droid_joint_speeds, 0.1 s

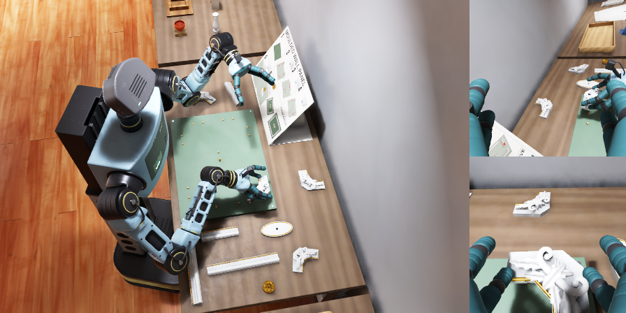R joints 31 19 -68 117 -10 -75 147, 474 48 103, 80 28 -54, 33 -94 0, 103, tips 19 -60 131, 19 60 131, -19 46 131, -19 -45 131. L joints 3 30 46 138 -86 90 -124, 400 283 349, 69 -66 -30, -72 -65 -24, 112, tips 19 66 131, 19 -66 131, -19 -66 131, -19 66 131. Torso joints 685. Base. Camera 488 -693 1486, -9 52 -85, 98 18 1

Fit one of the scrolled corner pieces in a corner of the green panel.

[-0.06, 0.00, -0.03, -0.08, -0.08, 0.10, 0.04, 0.08, 0.000, 0.000, 0.000, 0.000, 0.000, 0.000, 0.000, 0.000, 0.000, 0.000, 0.000, 0.000, 0.00, 0.00, 0.00, 0.00, 0.00, 0.00, 0.00, 0.00, 0.000, 0.000, 0.000, 0.000, 0.000, 0.000, 0.000, 0.000, 0.000, 0.000, 0.000, 0.000, 0.000, 0.000, 0.000, 0.00]
